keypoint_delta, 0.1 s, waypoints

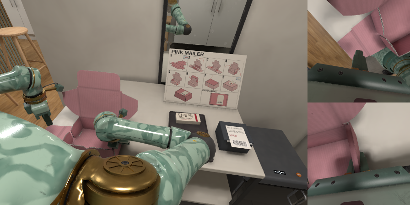R -117 574 437, 5 91 41, 99 0 -12, 9. L -409 504 471, 0 100 1, 58 1 -82, 0. Base. Camera 597, 3 63 78, 100 -5 0

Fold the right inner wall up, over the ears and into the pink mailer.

R512502498509500500491500502 L455516507506500506493500491 B500500500
